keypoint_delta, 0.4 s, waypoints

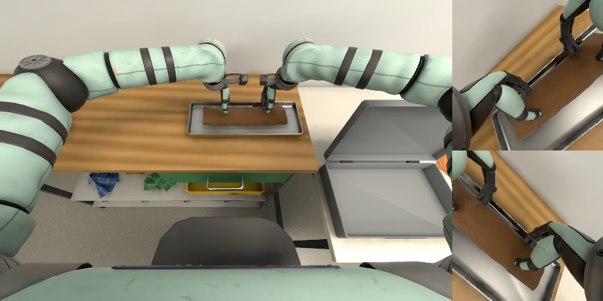R 133 451 405, -12 94 -31, -6 31 95, 36, tips 12 16 104, 18 64 106, 3 64 105. L -1 451 404, 13 94 -31, -4 -31 -95, 39, tips 12 -14 104, 18 -66 105, 3 -66 106. Base. Head 0 55. Camera 1355, 0 88 47, 100 0 0

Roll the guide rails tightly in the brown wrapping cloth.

R501481497500503498497504530t500490500i500508500m500509500 L500481497499503500500504529t501508500i500493500m500493500 E499500
